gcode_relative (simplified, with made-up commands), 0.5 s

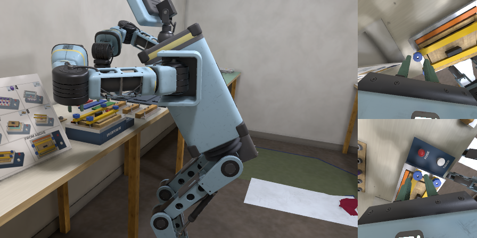R 403 -21 933, 0 -1 -100, -93 -37 1, 33. L 452 165 933, 1 -1 -100, -83 -55 0, 33. Base. Camera 0 1232 1250, 4 -95 -29, -100 -6 6

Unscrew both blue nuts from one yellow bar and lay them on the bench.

T1 G91 G1 X-0.3 Y-0.5 Z-3.6 A-0.1 B-0.1 C-1.5 S33.3
T2 G91 G1 X-0.1 Y-0.1 Z-2.6 A0.0 B0.0 C-1.9 S33.1
